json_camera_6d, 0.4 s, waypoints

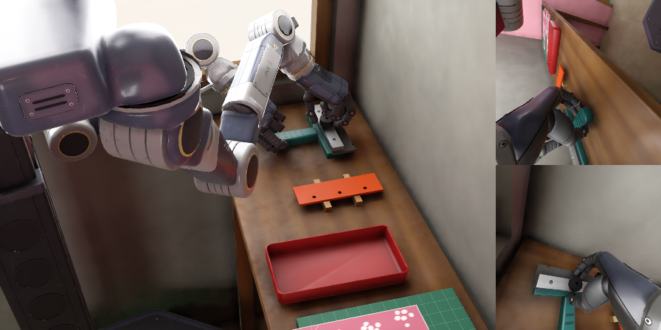R 165 -97 1305, 3 75 66, 99 7 -12, 35, tips 15 22 124, 23 72 125, 6 71 125, -10 40 65, -22 40 58. L 59 -58 1304, 61 37 70, -31 -70 64, 26, tips 15 -26 124, 24 -67 125, 6 -67 125, -10 -43 56, -22 -42 51. Base. Camera 1638, -3 -75 -66
{"right": {"position": [0.165, -0.097, 1.305], "rotation": [0.139, -0.661, 0.738, 0.990, 0.070, -0.124], "gripper": 0.035, "thumb": [0.015, 0.022, 0.124], "index": [0.023, 0.072, 0.125], "middle": [0.006, 0.071, 0.125], "ring": [-0.010, 0.040, 0.065], "little": [-0.022, 0.040, 0.058]}, "left": {"position": [0.059, -0.058, 1.304], "rotation": [-0.731, 0.610, 0.306, -0.313, -0.699, 0.644], "gripper": 0.026, "thumb": [0.015, -0.026, 0.124], "index": [0.024, -0.067, 0.125], "middle": [0.006, -0.067, 0.125], "ring": [-0.010, -0.043, 0.056], "little": [-0.022, -0.042, 0.051]}, "base": [0.000, 0.000, 0.000]}

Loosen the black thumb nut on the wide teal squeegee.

{"right": {"position": [0.164, -0.099, 1.304], "rotation": [0.692, -0.495, 0.525, 0.721, 0.441, -0.535], "gripper": 0.035, "thumb": [0.015, 0.022, 0.124], "index": [0.023, 0.072, 0.125], "middle": [0.006, 0.071, 0.125], "ring": [-0.010, 0.040, 0.066], "little": [-0.021, 0.039, 0.060]}, "left": {"position": [0.058, -0.058, 1.304], "rotation": [-0.732, 0.608, 0.307, -0.311, -0.700, 0.643], "gripper": 0.012, "thumb": [0.017, -0.059, 0.111], "index": [0.022, -0.050, 0.119], "middle": [0.005, -0.050, 0.118], "ring": [-0.010, -0.043, 0.056], "little": [-0.021, -0.041, 0.051]}, "base": [0.000, 0.000, 0.000]}
